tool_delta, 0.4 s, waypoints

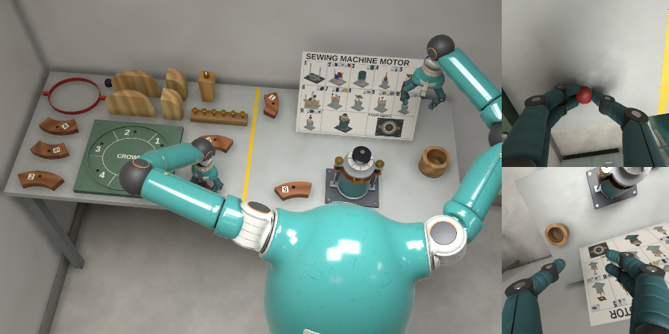R 504 1360 1076, 0 100 0, -94 0 35, 60, tips 0 -39 146, 12 38 147, -12 38 147. L -163 1648 940, 1 100 0, 93 -1 -36, 16, tips 0 17 145, 12 -16 147, -12 -17 147. Base. Camera 1668, -1 85 53, 100 1 0

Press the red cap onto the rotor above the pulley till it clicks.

R500500500500500500499t500500500i500500501m500500500 L506515465500500500485t500491497i500507498m500508497
